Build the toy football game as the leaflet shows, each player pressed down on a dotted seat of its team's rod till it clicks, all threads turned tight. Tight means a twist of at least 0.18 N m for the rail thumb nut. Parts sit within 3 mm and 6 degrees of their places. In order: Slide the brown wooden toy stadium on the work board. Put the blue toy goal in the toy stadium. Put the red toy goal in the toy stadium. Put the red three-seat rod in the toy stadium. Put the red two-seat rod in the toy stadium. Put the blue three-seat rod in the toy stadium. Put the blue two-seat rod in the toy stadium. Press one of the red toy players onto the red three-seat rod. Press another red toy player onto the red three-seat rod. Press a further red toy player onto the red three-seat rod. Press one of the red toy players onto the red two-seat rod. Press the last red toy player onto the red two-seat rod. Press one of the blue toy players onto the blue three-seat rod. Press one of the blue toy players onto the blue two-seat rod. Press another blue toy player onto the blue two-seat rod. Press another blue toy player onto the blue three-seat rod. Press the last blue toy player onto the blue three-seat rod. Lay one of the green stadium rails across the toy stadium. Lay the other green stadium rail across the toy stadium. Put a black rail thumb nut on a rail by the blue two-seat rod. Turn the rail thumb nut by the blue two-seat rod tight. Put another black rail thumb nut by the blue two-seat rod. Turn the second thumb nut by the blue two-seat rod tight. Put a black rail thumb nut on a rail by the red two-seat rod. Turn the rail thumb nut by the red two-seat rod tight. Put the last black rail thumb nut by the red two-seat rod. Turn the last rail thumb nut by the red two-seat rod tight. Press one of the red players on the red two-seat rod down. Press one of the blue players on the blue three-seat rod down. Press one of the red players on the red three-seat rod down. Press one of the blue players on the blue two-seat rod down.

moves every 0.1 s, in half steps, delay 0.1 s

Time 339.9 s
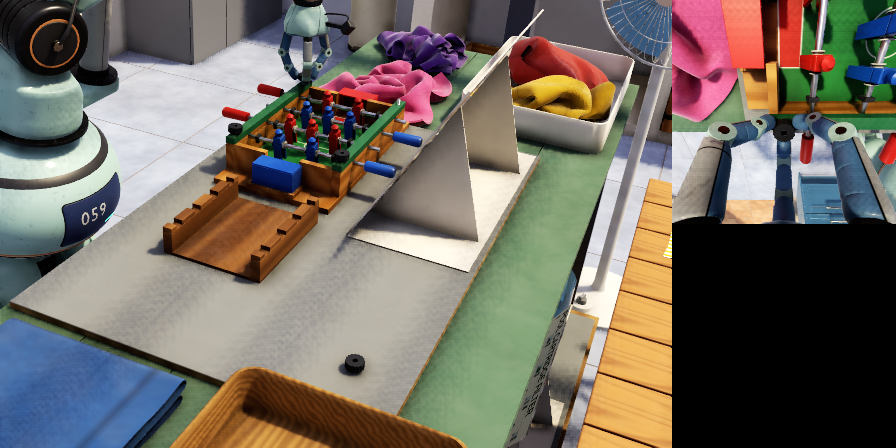C531 R492654652500600500419500441024t500480646i518510646m483510646e444540600

R500500500500552500500t500518491i477487486m523487486
R500498500500580500500t500518491i476487485m523486485
R500498500500602500500
R500498500500612500500m522485485
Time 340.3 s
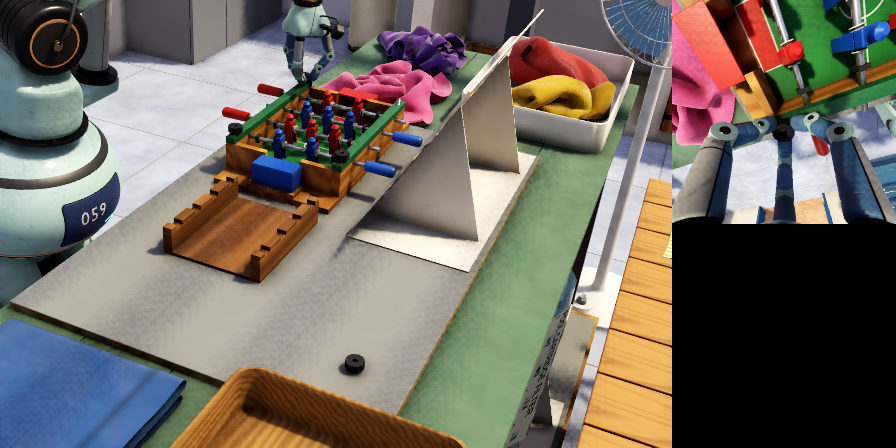C531 R492655652500600500400500495019t500483645i515508645m486510645e444540600

R500498500500614500500
R500498500500614500500
R500498500502614500500
R500498500502616500500
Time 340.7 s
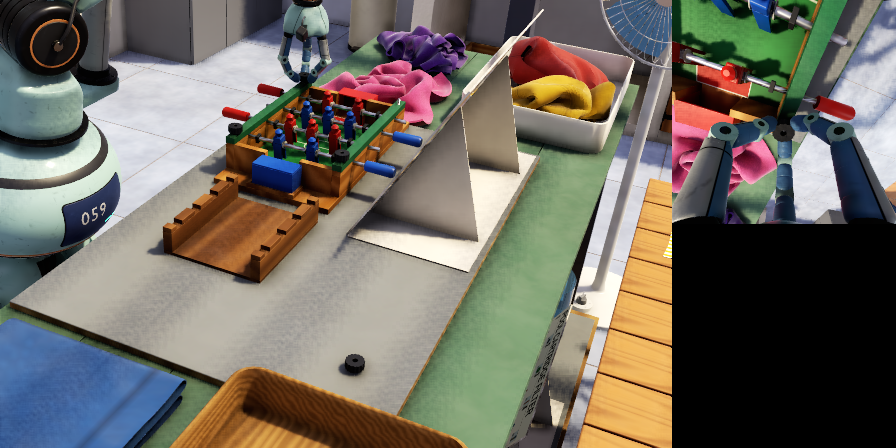C531 R492655652500600499424501565019t500483645i515508645m486510645e444540600

R502498500500614500500
R500498500500616500500i477489486m521485486
R500498500500616500500
R500498498500614500500
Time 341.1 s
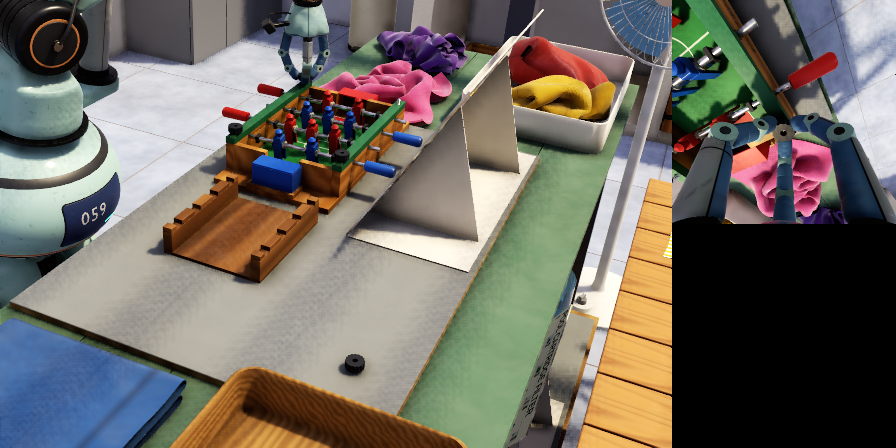C531 R492655652501600500499500600019t500483645i515508645m486510645e444540600

R500498500502614500500
R500498500502614500500
R500498498500614500500t500516491i478488486m520485486
R500498500500616500500
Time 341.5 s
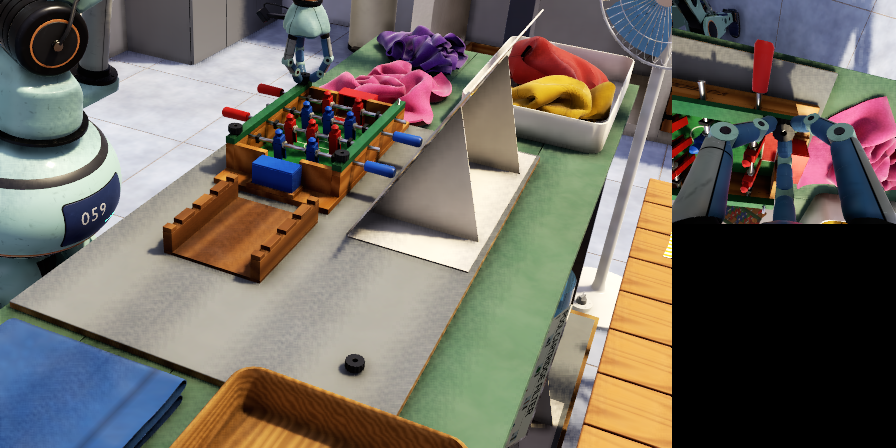C531 R492655652500600500575500566019t500483645i515509645m486509645e444540600

R500498500500614500500
R500498498502616500500
R498498498502614500500t500517491m521485485
R498498500500616500500t500518491i477488485
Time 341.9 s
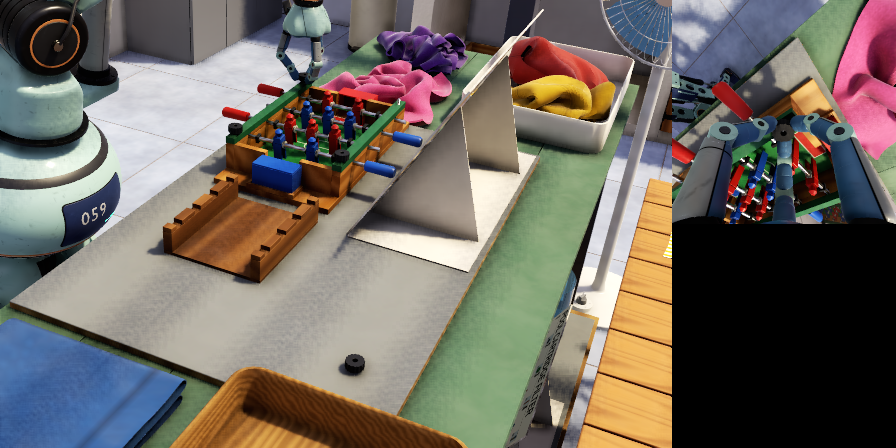C531 R492655652500600500599500487019t500482645i515508645m486509645e444540600

R500498500500614500500
R500498500500616500500
R498498500500614500500
R498498500500614500500
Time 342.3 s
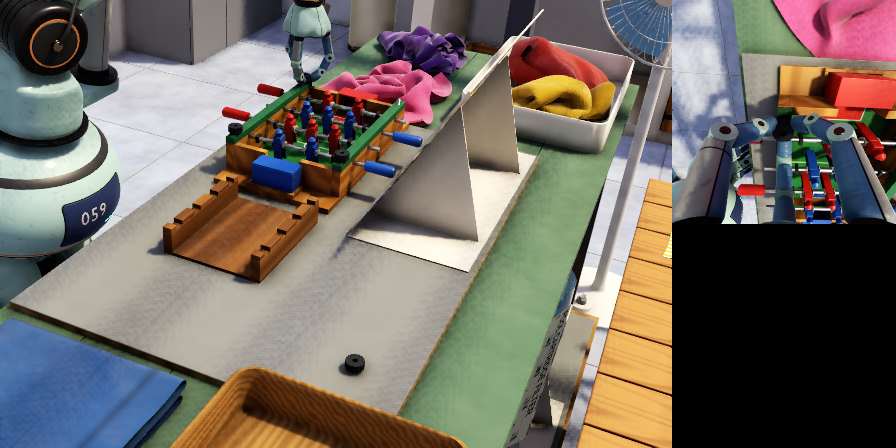C531 R492655652500600500555500416019t500483645i515509645m485509645e444540600

R500498500500614500500
R500498500500614500500
R500498500500606500500
R500498502500566500500
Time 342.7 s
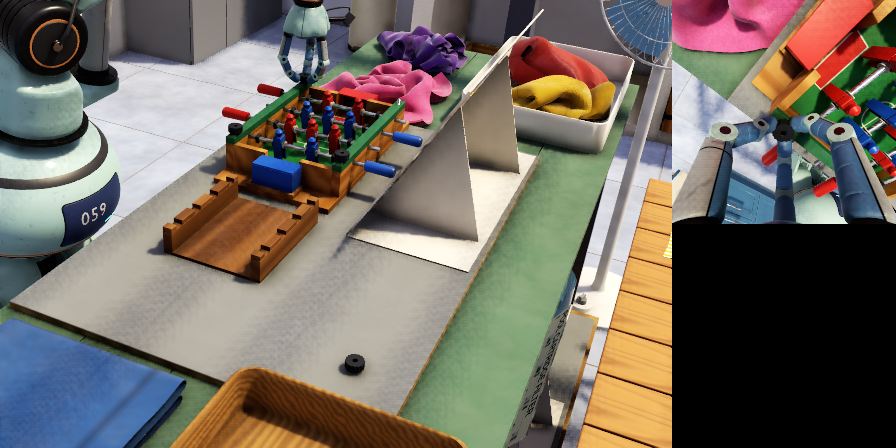C531 R492655652500600500474500404019t500483645i515509645m485509645e444540600

R500498502500526498500
hold
R500498500500500500500t500516491i478488486m520484485
Rt500512494i483490490m516488490
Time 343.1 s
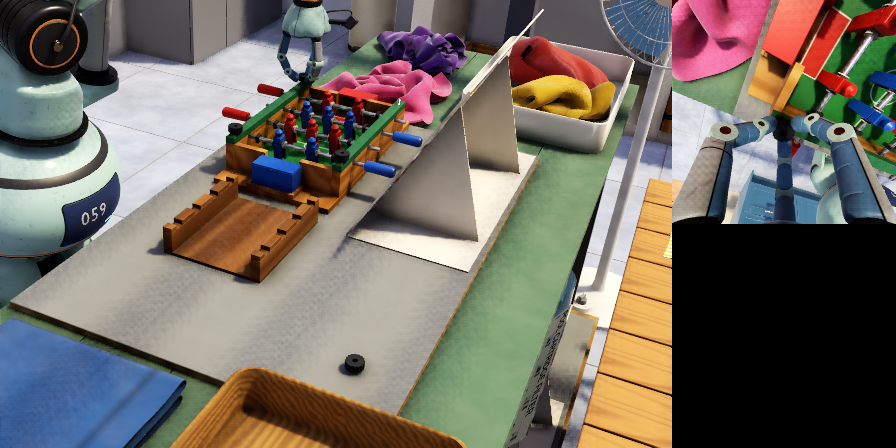C531 R492655652500600500454500411019t500483645i515509645m485509645e444540600

R500498502500498500500t500504498i494497497m506496497
R500498502500492500500t500499500i501501500m499501500
R500498500500474500500t500497500i502502500m498502500
R500498500500452500500m498501500
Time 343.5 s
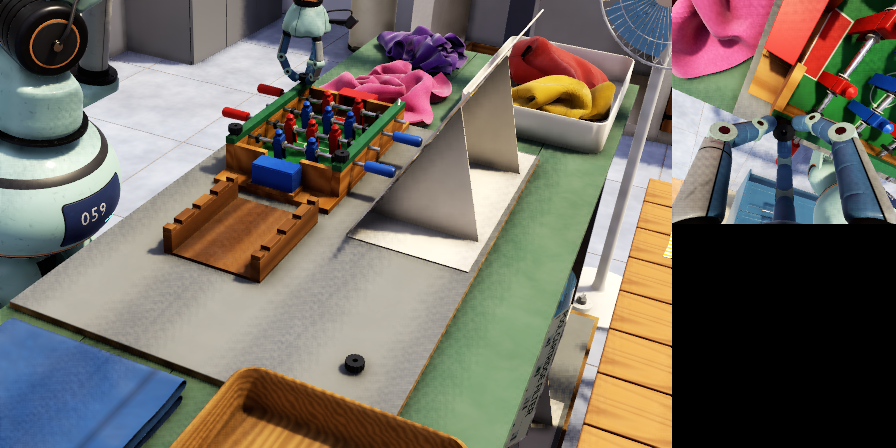C531 R492655652500600500459500409023t500481645i517510646m484510646e444540600

R500498500500422500500
R500500500500398500500i501500500
R500502500500386500500m499501500
R500502500498384500500m499501500
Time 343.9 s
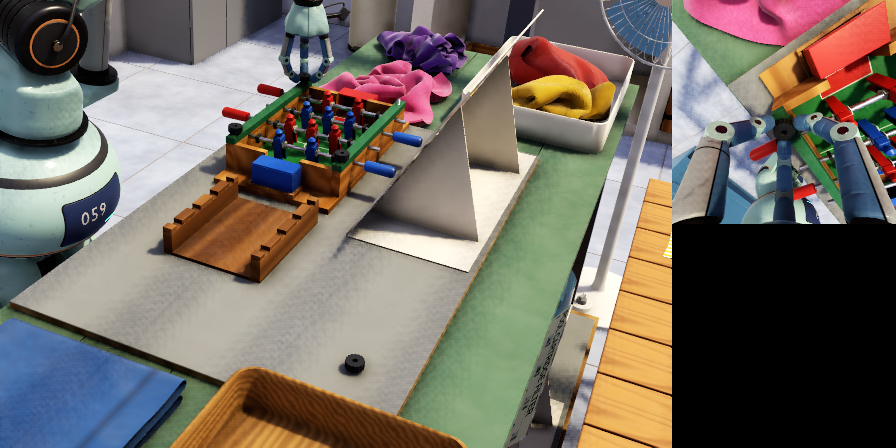C531 R492654652500600500520500402026t500479645i518511646m482511646e444540600

R500500500498384500500t500499500i501501500
R500500500500386500500t500498501i502501500m498500500
R500500498500386500500t500498501
R500500498500384500500t500498501i502501501
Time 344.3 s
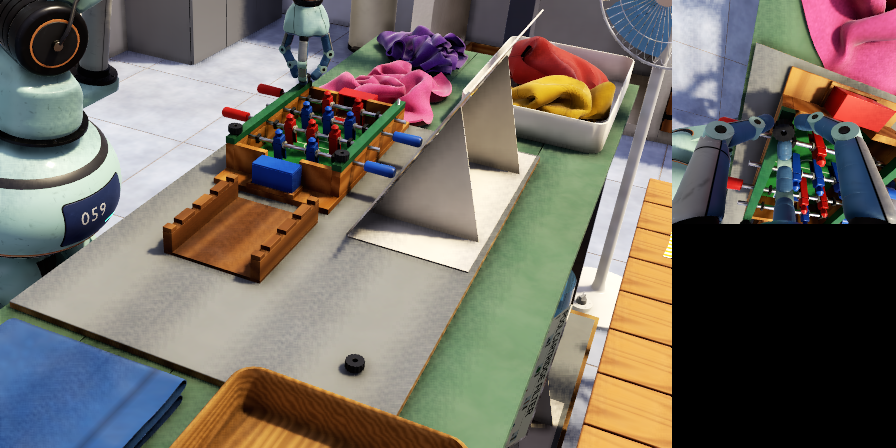C531 R492655652500600500588499452029t500478646i519511646m481512646e444540600

R500500500500386500500
R500500502500386500500
R500500500500386500500
R500500500498386500500
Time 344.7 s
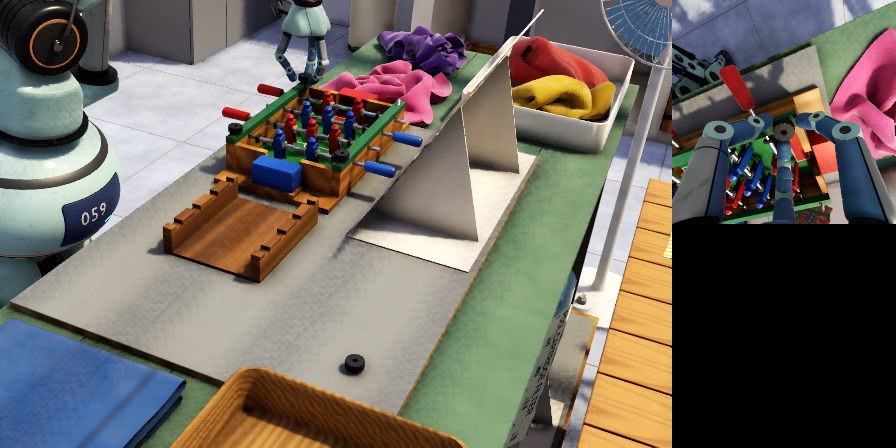C531 R492654652501600500590499544031t500477646i521512647m480511646e444540600

R500500500498384500500
R500500502500386500500
R500500500500386502500
R500500500498386500500
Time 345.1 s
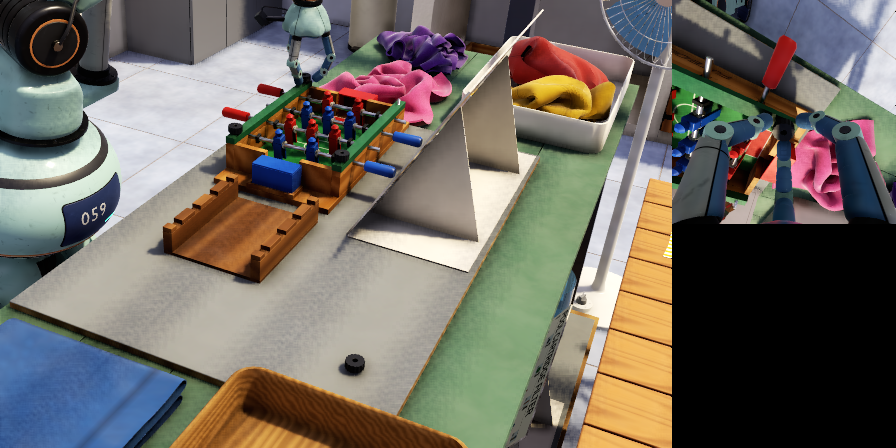C531 R492654652500600500524500597031t500477646i521512647m480511646e444540600

R500500500498384500500
R500500500500384500500
R500500500500386500500
R500500500500386500500
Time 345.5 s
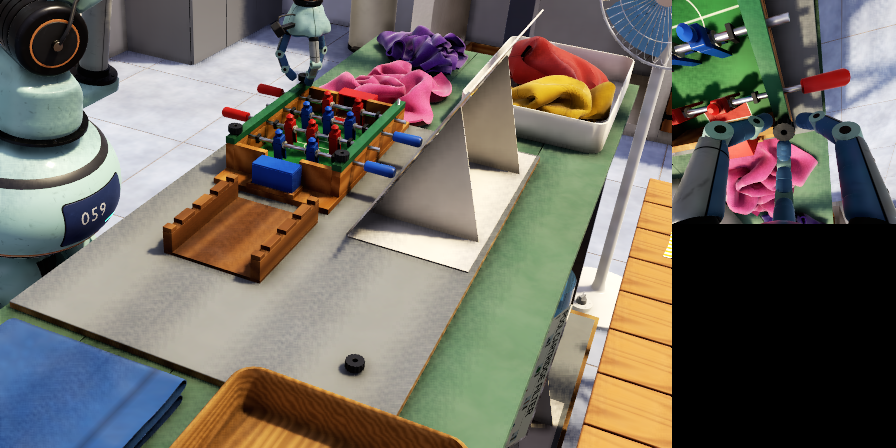C531 R492655652500600500442500582031t500477646i521512647m480511646e444540600

R500500500500384500500
R500500500500384500500
R500500500500386500500
R500500500500386500500
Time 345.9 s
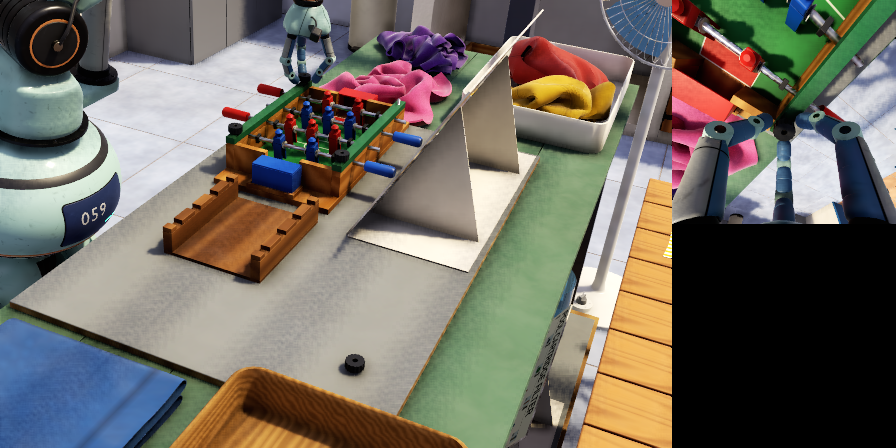C531 R492654652500600500402500519031t500477646i521512647m480511646e444540600

R500500500500386500500
R500500500500394498500
R500500500500432498500
R498500500500474500500
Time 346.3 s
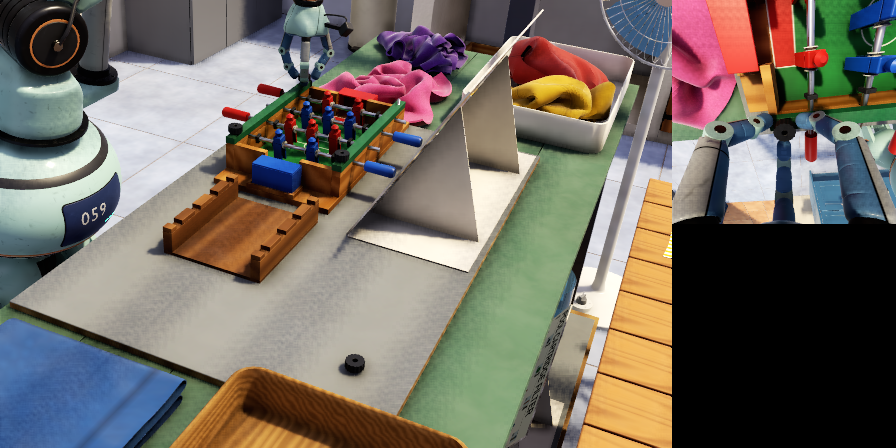C531 R492655652500600500417500444031t500477646i521512647m480511646e444540600

hold
hold
Rt500504500i496497500m503498501
R502498498500502500500
R502498500500506500500t500505500i495497500m504498500
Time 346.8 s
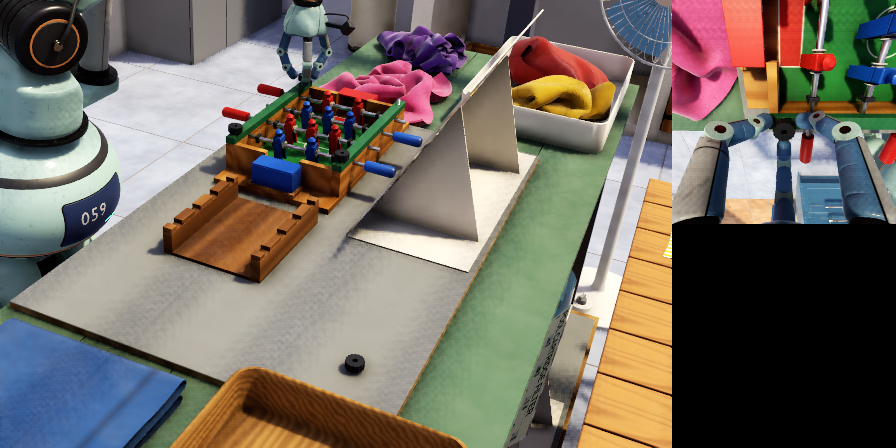C531 R492655652500600500420500440028t500479646i519511647m481511647e444540600

R500500500500512500500t500502500i497498499m503498499
R498502500500530500500t500509496i489494494m511494494
R500500500500552500500t500514493i482490490m517490490
R500500500500578500500i483492491
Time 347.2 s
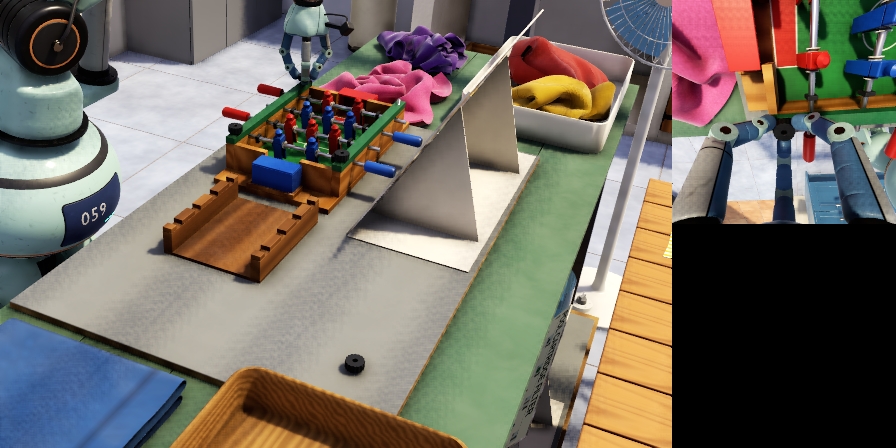C531 R492654652500600500413500450021t500481646i517508646m484509646e444540600

R500498500500602500500i482492491m516490491
R500498500500612500500t500514494i481492490m517489490
R500498500500614500500t500515492i479491488m519488488
R500498500500612500500t500515493m518488489
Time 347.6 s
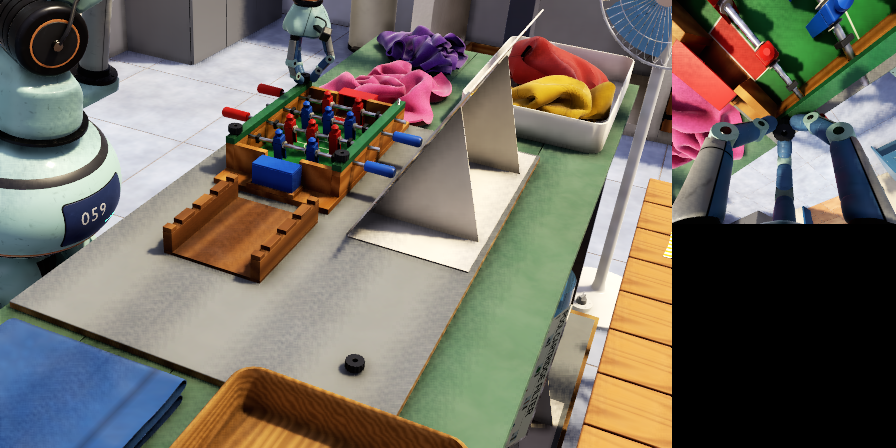C531 R492655652500600500402500518019t500483646i516507646m485509646e444540600

R500498500500616500500t500514493i480492489
R500498502500614500500m517488489
R500498502500614500500
R500498500500616500500
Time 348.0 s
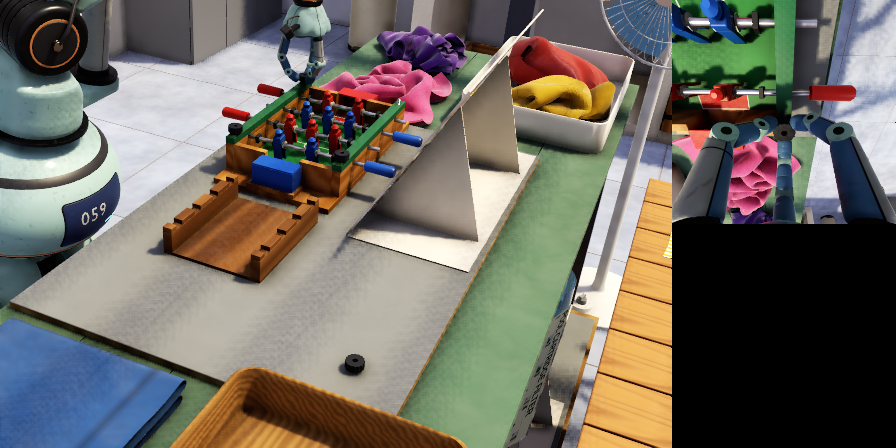C531 R492655652500600499448501586019t500483646i516507646m485509645e444540600

R500498500502614500500
R500498500502614500500t500513493i481493489m516488490
R500498500500614500500
R502498500500616500500
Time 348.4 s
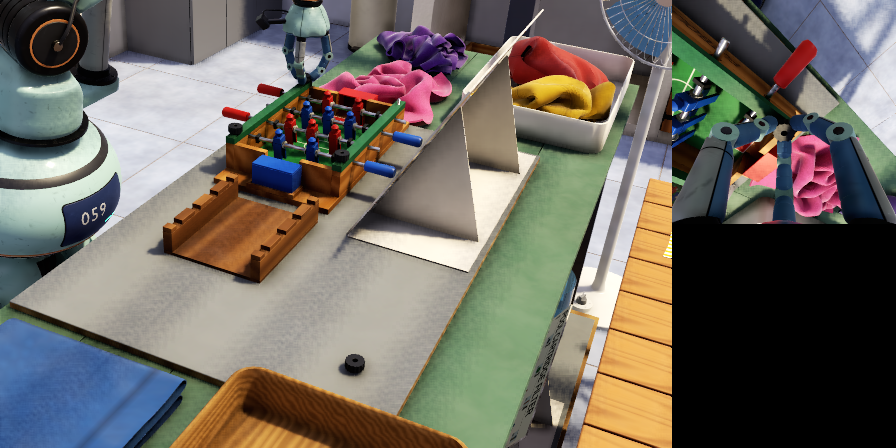C531 R491655652500600500531500595019t500483646i515508646m485509646e444540600

R502498500500614500500
R502498500500614500500t500515493i480492489m518488489
R500498500500614500500
R500498500500616500500
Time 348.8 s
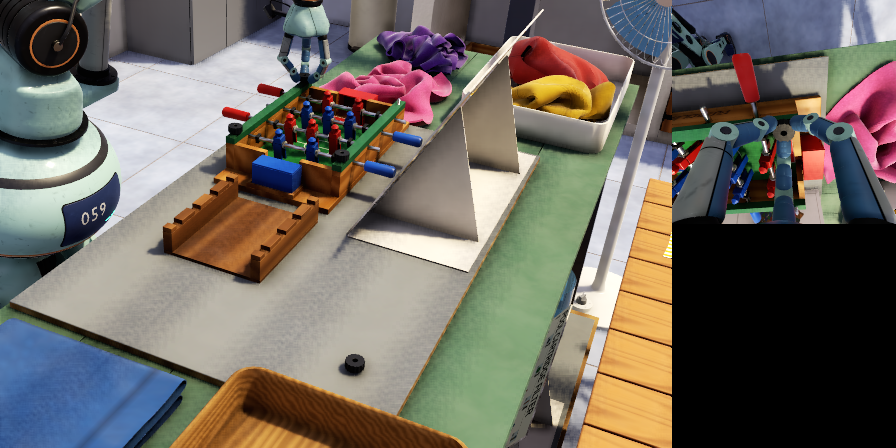C531 R492655652500600500592500539019t500483646i515508645m485509646e444540600

R500498498500616500500
R500498498500616498500
R500498498500614498500
R500498498500614500500t500514493i481493490m517489490
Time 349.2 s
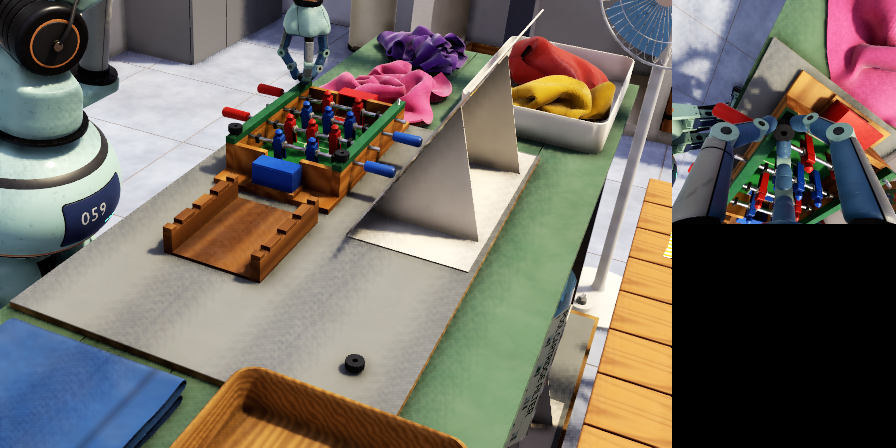C531 R492655652500600499590500455019t500483646i515508645m484509646e444540600

R500498498502616500500
R500498498500614500500
R500498498500614500500
R498498500500614500500
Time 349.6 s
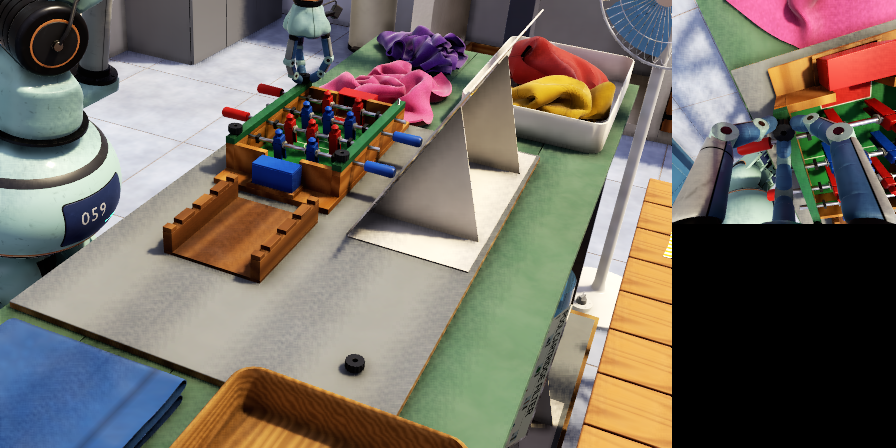C531 R492655652500600500514500401019t500483646i515508646m484509646e444540600

R498496500500608500500
R498498500500568500500
hold
Rt500513493i482494490
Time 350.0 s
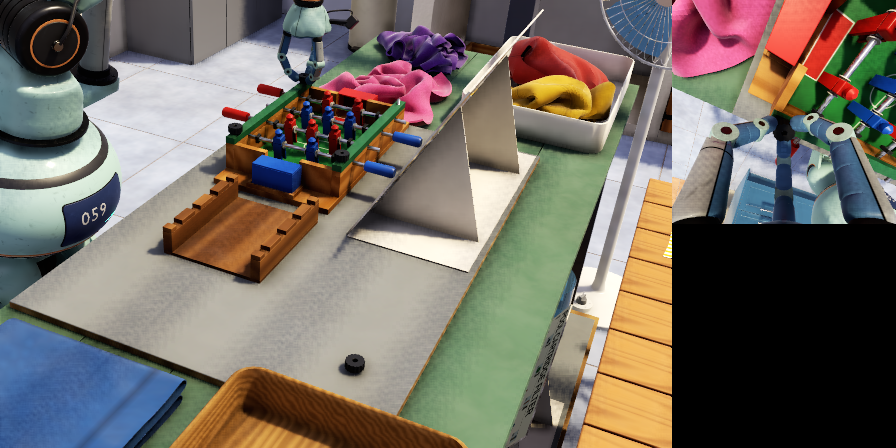C531 R492655652500600500455500411019t500483646i515508646m484509646e444540600

Rm516489490
Rt500510495i486495493m512492493
R500496500500498500500t500503499i495498498m504497498
R500496500500492500500t500499500i501500500m499500500
R498498500500476500500t500497500i503501500m498501500
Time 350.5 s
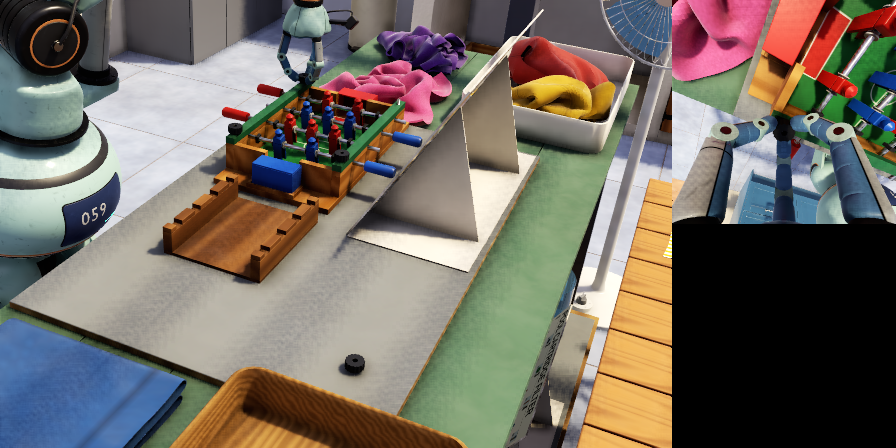C531 R492655652500600500455500411020t500482646i515508646m484509646e444540600

R498498500500452500500t500497500i503502500m497502500
R500498500500422500500
R500500500500398500500m499501500
R500502500500388500500t500498500i502501500m499501500
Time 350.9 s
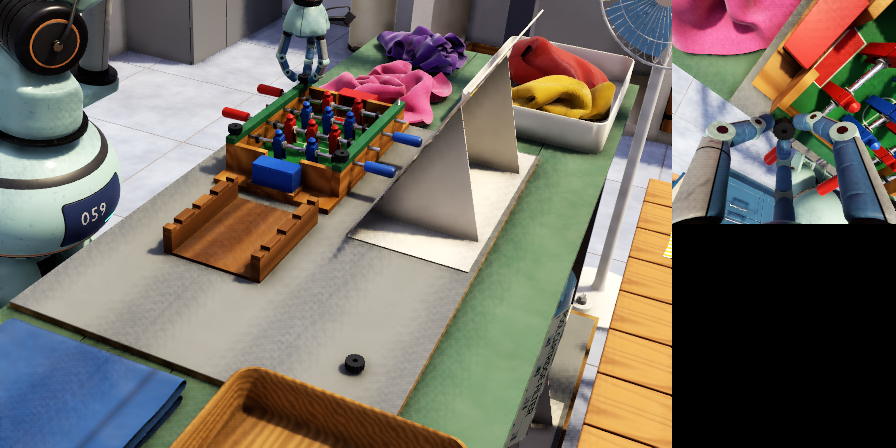C531 R492654652500600500488500401027t500479646i518510646m481511646e444540600

R500500500500386500500
R500500500500384500500i501501500
R500500500500384500500t500499500i501501500m499501500
R500500500500386500500
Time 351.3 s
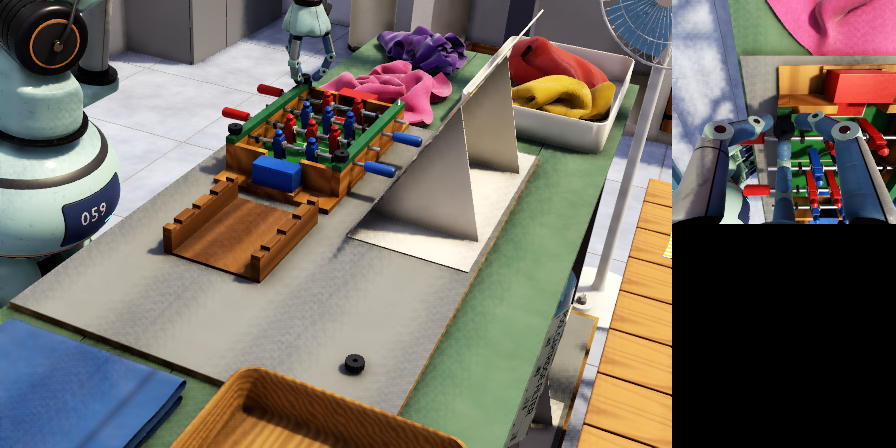C531 R492654652500600500567500426030t500477646i520511646m480511646e444540600

R500500500500386500500
R500500500500386500500
R500500500500384500500
R500500500500384500500
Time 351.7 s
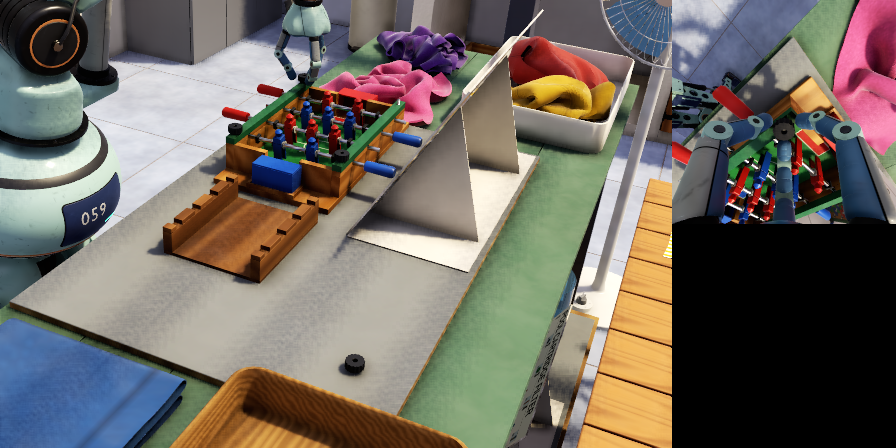C531 R492654652500600500600500502032t500476646i521512646m479512646e444540600

R500500500500386500500
R502500500498384500500
R502500500498384500500
R500500500500384500500
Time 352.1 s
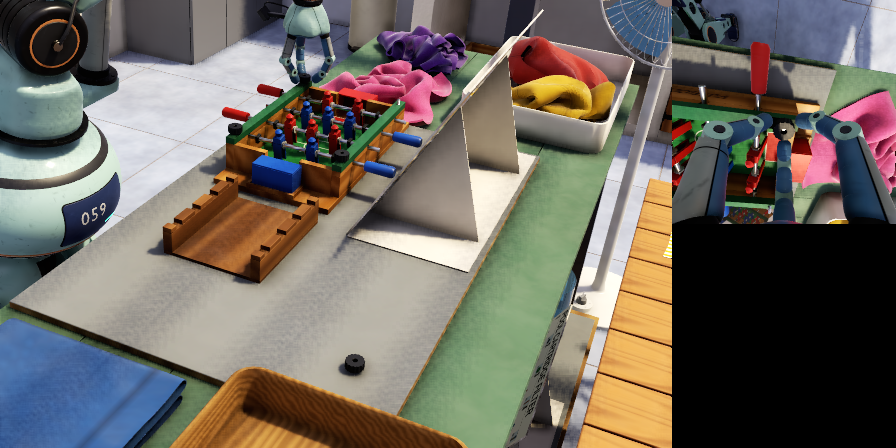C531 R492654652500600500563500578032t500476646i521512646m479512646e444540600

R498500500500386500500
R500500500500386500500
R500500500500384500500
R500500500500386500500
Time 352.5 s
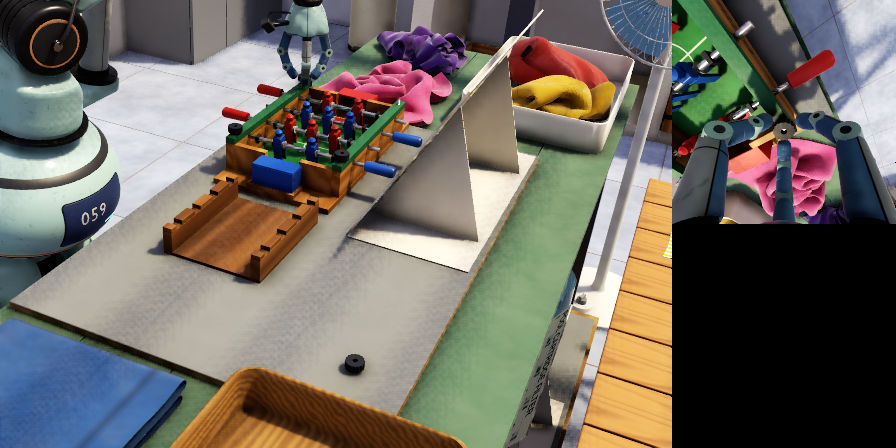C531 R492654652500600500472500596032t500476646i521512646m479512646e444540600

R500500500500386500500
R500500500498384500500
R500500500498384500500
R500500500500384500500
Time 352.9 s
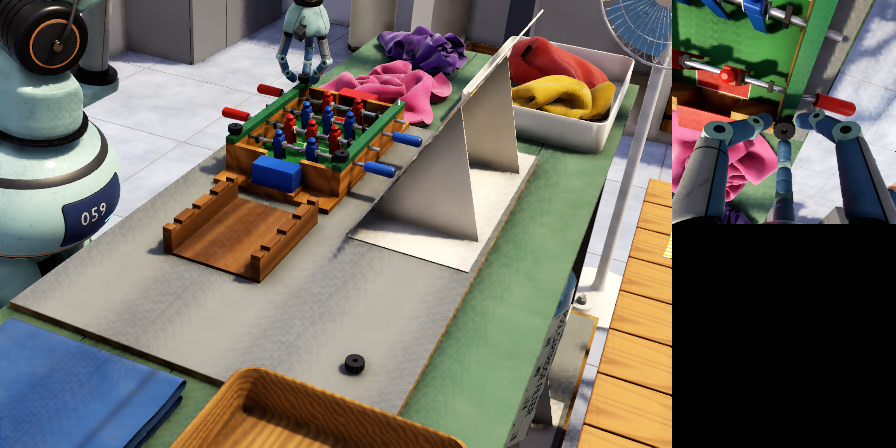C531 R492654652500600500414500551032t500476646i521512646m479512646e444540600

R500500500500384500500
R500500500500384500500
R500500500500392500500
R500500500500434500500
